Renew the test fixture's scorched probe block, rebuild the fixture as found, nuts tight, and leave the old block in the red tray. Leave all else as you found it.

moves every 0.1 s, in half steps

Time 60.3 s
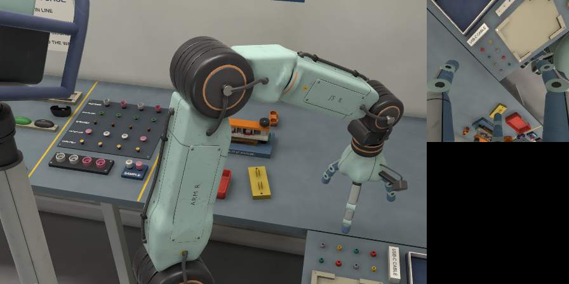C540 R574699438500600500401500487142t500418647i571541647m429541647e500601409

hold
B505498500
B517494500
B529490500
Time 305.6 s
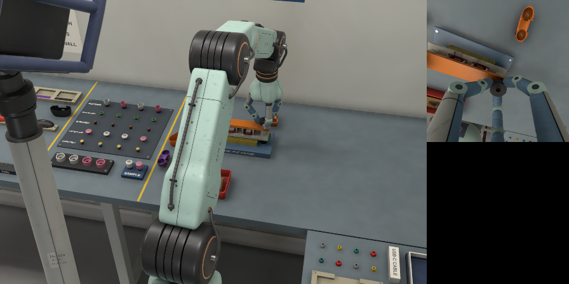C540 R533723538500600500589500454022t500482645i517509645m483509645e504626464

R502498501500614500500
R502498501501614498500t500525485i467486476m534483474
R502498501501616498500
R500498500500616500500
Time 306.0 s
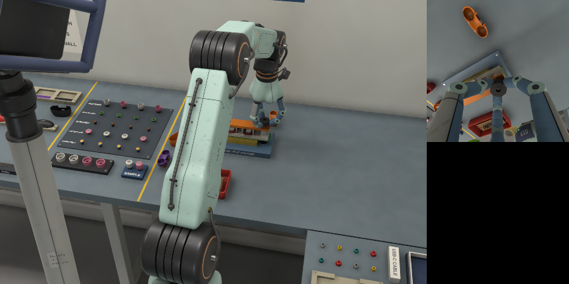C540 R534723538500600500522500402022t500482645i517509645m483509645e504626464

R501498498500606500500
R501498498501566498500
R500498500501522498500
R500498500500504500500
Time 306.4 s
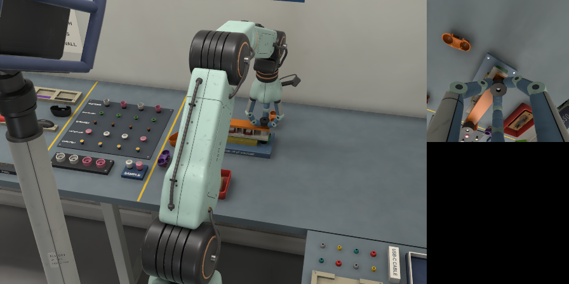C540 R534723538500600500481500402022t500482645i517509645m483509645e504626464

hold
Rt500519490i474488484m527487483
R501498498500498500500t500507497i490496496m510495496
R501498498500494500500t500499500i501500500m499500500
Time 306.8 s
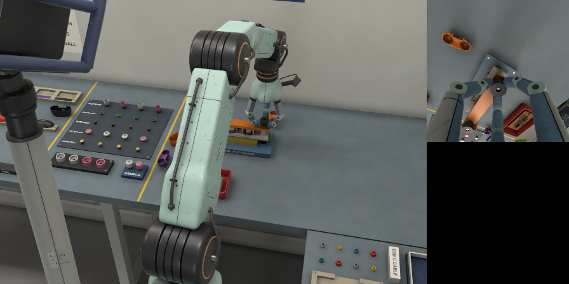C540 R534723538500600500482500402023t500481645i518510645m482509646e504626464

R500498500500484500500t500497500i503501500m498501500
R500500500500470500500t500496500i504502500m497503500
R500500500500436500500t500493501i506504501m495505500
R500500500500402500500i504503501m494505500
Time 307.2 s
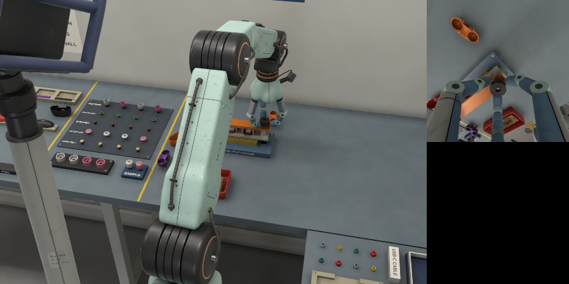C540 R534723538500600500519500402035t500475646i523513646m478513646e504626464

R500500500500388500500m496503500
R498500499500384500500t500498500
R498500499500384500500t500499500
R500500500500386500500
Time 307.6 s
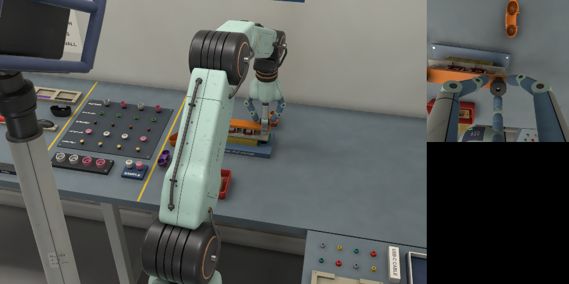C540 R534723538500600500588500452040t500472646i524514646m475515646e504626464

R500500500499386502500
R500500500499384502500
R500500500500386500500
R500500500500384500500
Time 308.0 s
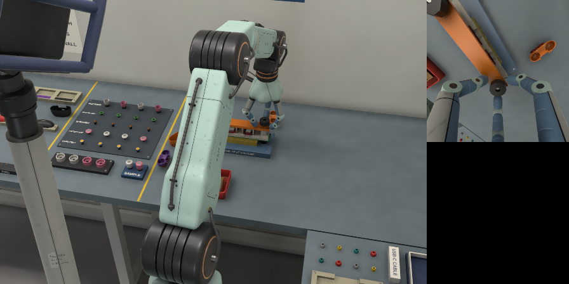C540 R534723538500600500593500537040t500472646i524514646m475515646e504626464

R500500500500384500500
R502500501500384500500
R500500500499386502500
R500500500499386502500
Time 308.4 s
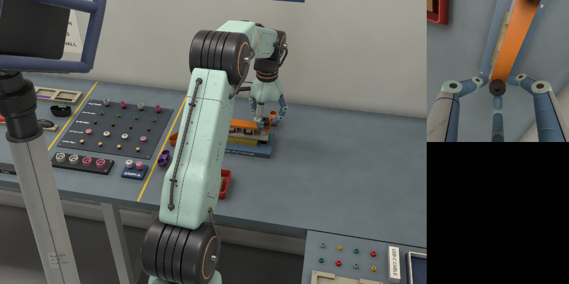C540 R534723538500600500531500595040t500472646i524514646m475515646e504626464

R500500500500384500500
R500500500500382500500
R500500500500384500500
R500500500500384500500
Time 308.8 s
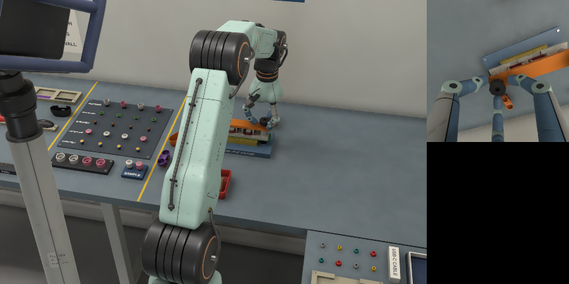C540 R534723538500600500446500584040t500472646i524514646m475515646e504626464

R500500500500384500500
R500500500500386500500
R500500500500384500500
R500500500500382500500
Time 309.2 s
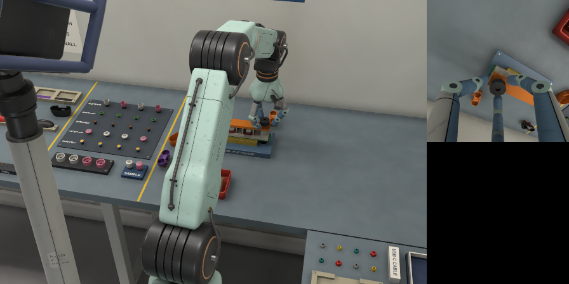C540 R534723538500600500401500512040t500472646i524514646m475515646e504626464

R500500500500386500500
R500500500500386500500
R500500500500384500500
R500500500500394500500
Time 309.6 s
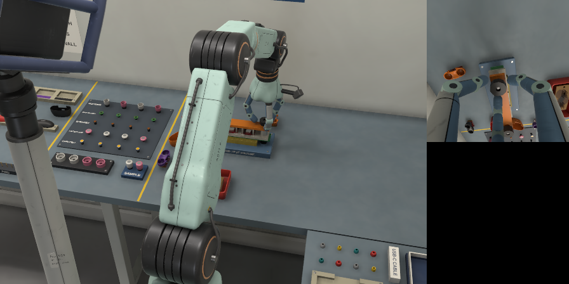C540 R534723538500600500427500432040t500472646i524514646m475515646e504626464

R500500500500436500500
R500500500500476500500
hold
hold
Rt500504500i497498500m504497500
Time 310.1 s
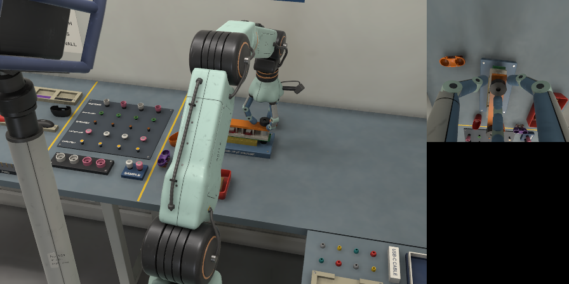C540 R534723538500600500441500419040t500472646i524514646m475515646e504626464

R500500500500502500500m508495500
R500500500500504500500i497498500m504498500
R500500500500508500500t500504500i497498500m504498500
R500500500500516500500i497498500m503499500
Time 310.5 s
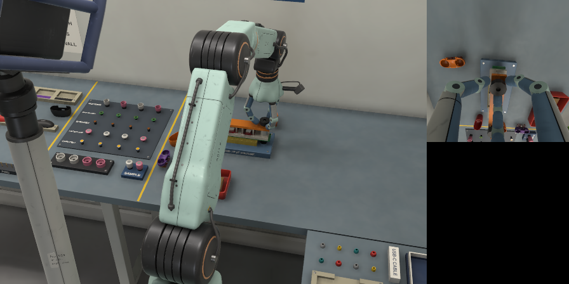C540 R534723538500600500439500421030t500477646i521512646m480511646e504626464

R500500500500532500500t500504500i497498500
R500500500500566500500t500508496i488494494m512493494
R500500500500598500500t500520489i473486483m527484482
R500500500500610500500t500528482i464481471m535479470
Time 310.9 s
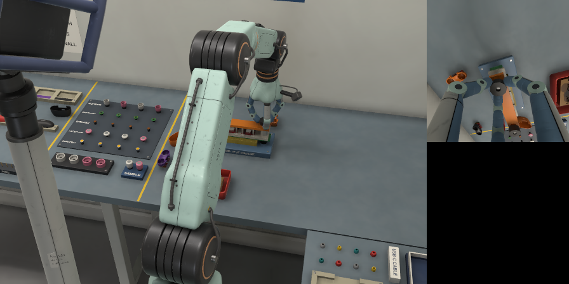C540 R534723538500600500409500459023t500481645i519509645m483510645e504626464

R500498500500614500500t500526484i465482474m533480473
R498498499500616500500t500526484i464483473m534480473
R498498499500614500500t500528483i463483471m535480471
R498498499500614500500t500528482i462483470m535480470
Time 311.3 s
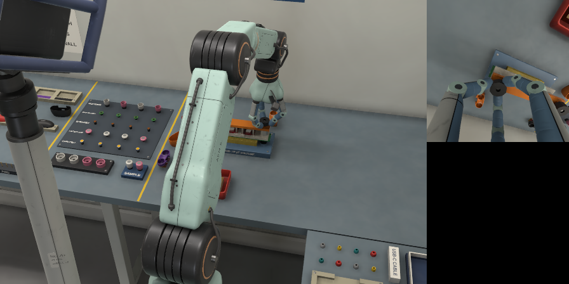C540 R534723538500600500410500543022t500482644i518507645m484509645e504626464

R498498499500614500500
R498498499500616500500
R499498502500616500500
R499498502500614500500
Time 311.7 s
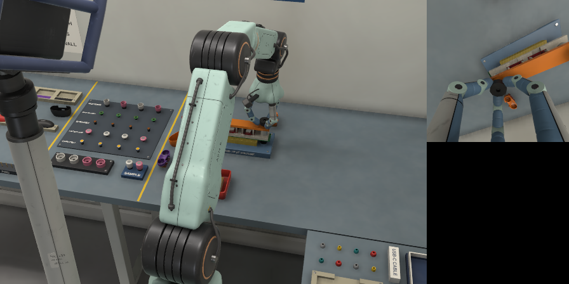C540 R534723537500600500475500597022t500482644i518508645m484509645e504626464

R499498502500616500500
R499498502500616500500m536480469
R499498502500616500500
R499498502501614498500
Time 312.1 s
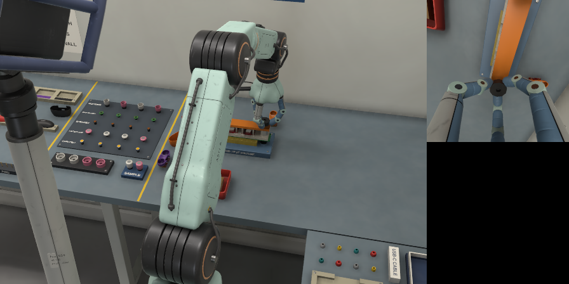C540 R534723537500600500558500581021t500482644i518508645m484509645e504626464

R499498502501616498500
R499498502500614500500
R499498502500616500500
R501498502500616500500
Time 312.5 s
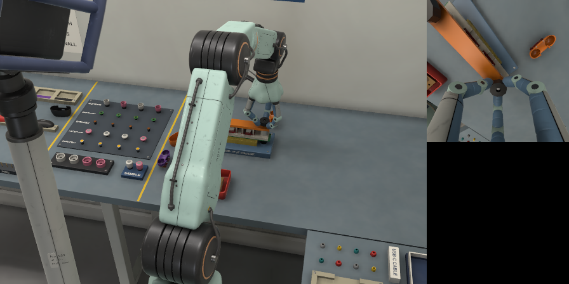C540 R533723537500600500600500507021t500482644i518508645m484509645e504626464

R501498502500614500500
R502498501500616500500
R502498501501616498500
R500498500501614498500
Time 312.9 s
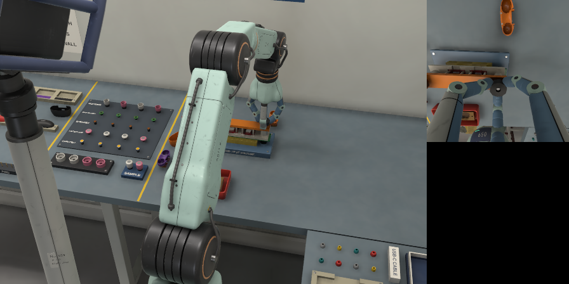C540 R533723538500600500569500428021t500482644i518508645m484509645e504626464

R500498500500616500500
R502498501500614500500i461483469m537480469
R500498500500608500500
R500498500500568500500
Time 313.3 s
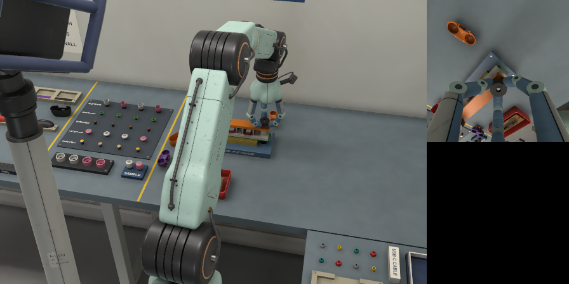C540 R534723538500600500491500400021t500482644i518508645m484510645e504626464

hold
Rt500526485i463484472m535481472
Rt500520489i468488479m529484479
Rt500519490i470489481m528485481
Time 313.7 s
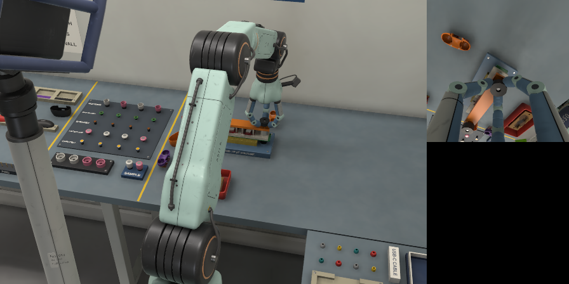C540 R534723538500600500481500402022t500482644i518509645m484510645e504627464

hold
R501496498
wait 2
Rt500510495i484494492m515492492
R498496499500494500500t500501500i499500500m501500500
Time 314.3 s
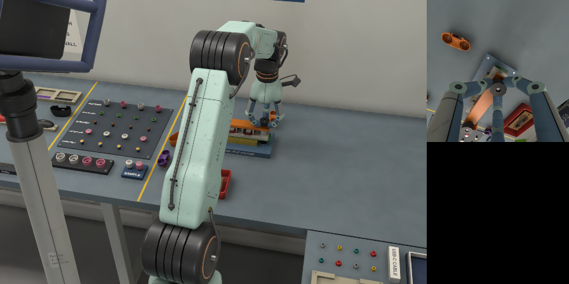C540 R534723538500600500482500402023t500481645i518509645m483509646e504626464

R498496499500484500500t500498500i502501500m498501500
R501498498500470500500t500496500i503502500m497502500
R501498498500436500500t500494500i504503500m495504500
R500500500500402500500t500492501i505503501m494505501
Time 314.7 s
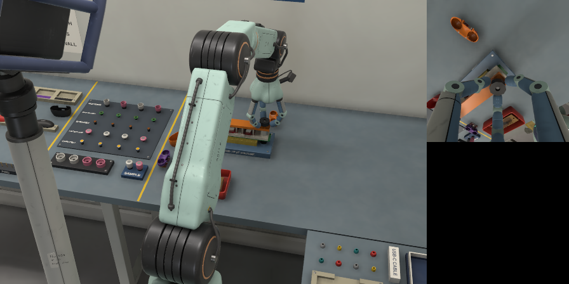C540 R534723537500600500520500402033t500476645i522512646m478512646e504626464

R500500500500388500500t500495501i504503501m496503501
R500500500500386500500
R501500498500386500500
R501500498499386502500
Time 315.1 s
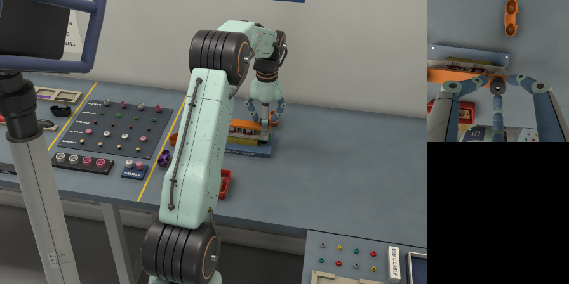C540 R534723537500600500587500452040t500472646i525514646m476514647e504626464

R500500500499384502500
R500500500500384500500
R500500500500384500500
R500500500499384502500
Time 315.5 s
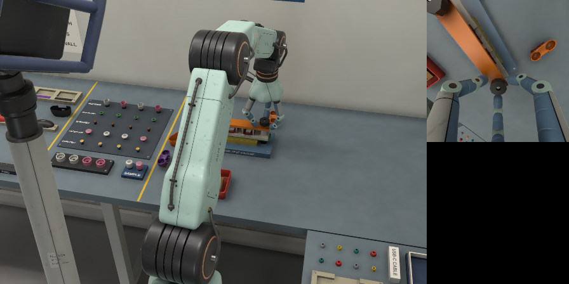C540 R534723537500600500593500537040t500472646i525514646m476514647e504626463

R500502500499384502500
R500500500500386500500
R500500500500386500500
R500500500500386500500
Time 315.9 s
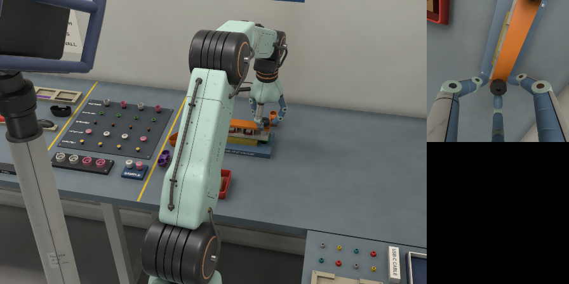C540 R534723537500600500531500595040t500472646i525514646m476514647e504626464

R500500500500384500500
R500500500500386500500
R500500500499384502500
R500500500499384502500
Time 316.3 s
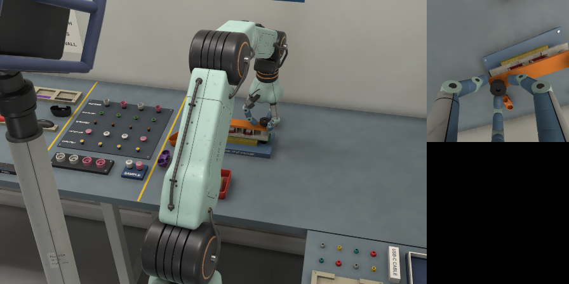C540 R534723537500600500446500584040t500472646i525514646m476514647e504626463

R500500500500384500500
R500500500500384500500
R500500500500384500500
R500500500500386500500
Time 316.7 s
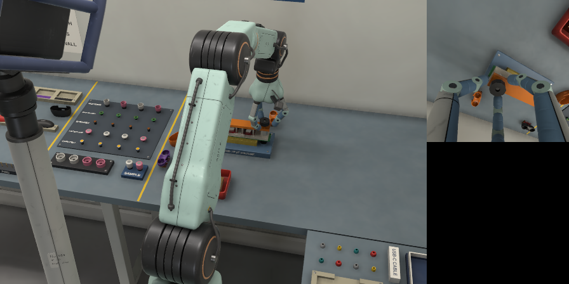C540 R534723537500600500401500512040t500472646i525514646m476514647e504626464

R500500500500384500500
R500500500500386500500
R500500500500386500500
R500500500500392500500
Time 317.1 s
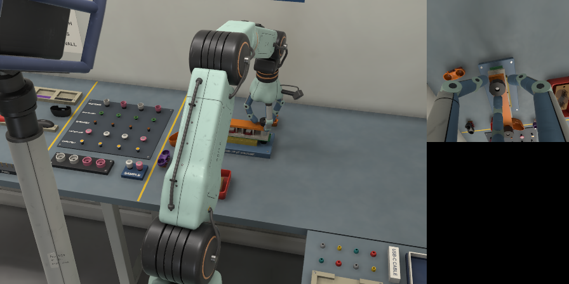C540 R534723537500600500427500432040t500472646i525514646m476514647e504626464

R500500500500432500500
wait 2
R500500500500500500500
hold
Rt500504501i496498500m505497500
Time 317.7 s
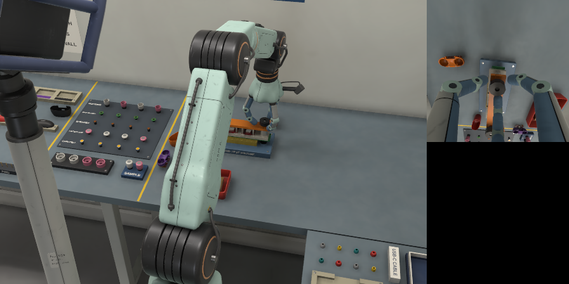C540 R534723537500600500442500419040t500472646i525514646m476514647e504626464

R500500500500502500500
Rt500504500i496498500m505497500
R500500500500504500500t500506500i496498500m504497500
R500500500500508500500i496498500
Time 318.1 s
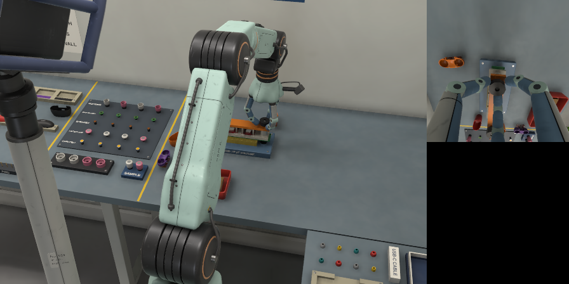C540 R534723537500600500440500420029t500478647i520511646m481511647e504626464

R500500500500516500500t500510496i488493495m513492494
R500500500500532500500t500518491i478487487m524486485
R500500500500566500500t500516491i481490488m521487486
R500498500500598500500t500513494i485492492m517489490
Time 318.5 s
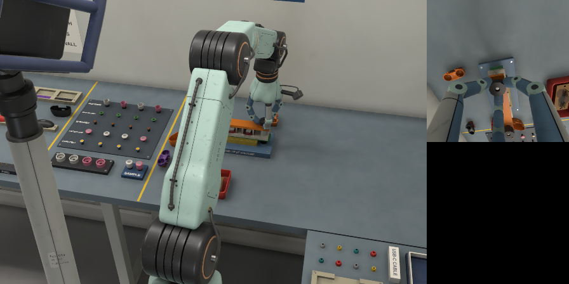C540 R534723537500600500414500448023t500480646i517509645m484511646e504626464

R500498500500610500500i485493492m516488490
R501498498500616500500t500516492i481491489m520485487
R501498498501614498500t500518491i478489487m523484485
R502498499501616498500t500519490i478488486m524483483
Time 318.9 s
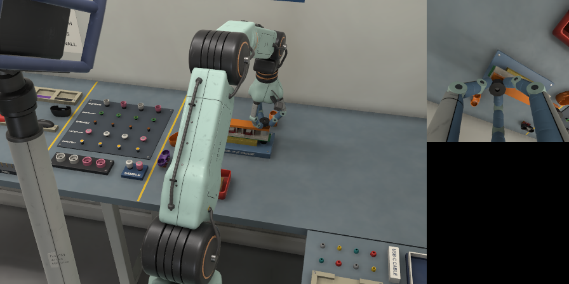C540 R533723537500600500405500532023t500480646i516509645m483511646e504626464

R502498499500616500500
R502498499500616500500
R501498498500614500500i478488486m524482483
R501498498500616500500t500519490i477487485m525482482
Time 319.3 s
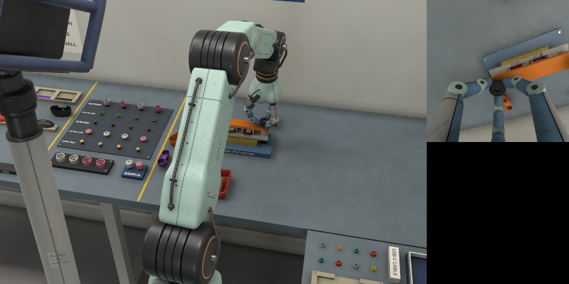C540 R533723538500600500464500593023t500481645i516509645m483511646e504626464

R502498499500616500500
R501498498500616500500
R501498498500614500500
R501498498500616500500m524481482
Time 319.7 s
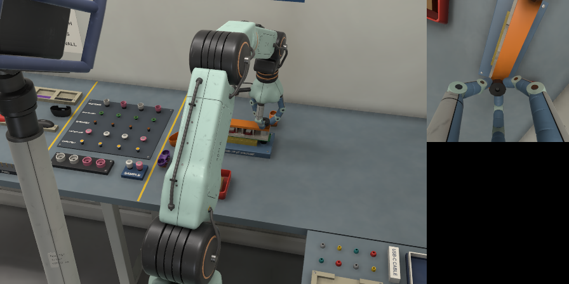C540 R534723538500600500550500587023t500480645i516509645m484511646e504626464

R501498496500614500500
R501498496500614500500
R501498498500614500500
R499498498500616500500t500520489i475488484m524481482
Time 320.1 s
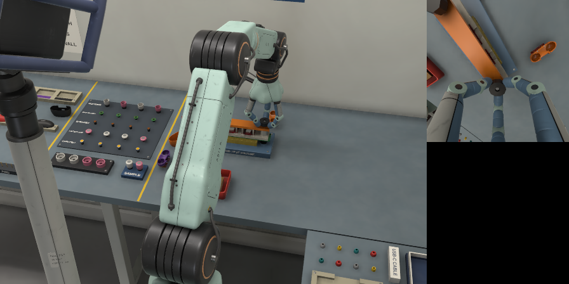C540 R534723538500600500599500517023t500480646i517509645m484511646e504626464

R499498498500614500500
R499498498500614500500
R499498498500614500500m525480481
R499498498500614500500
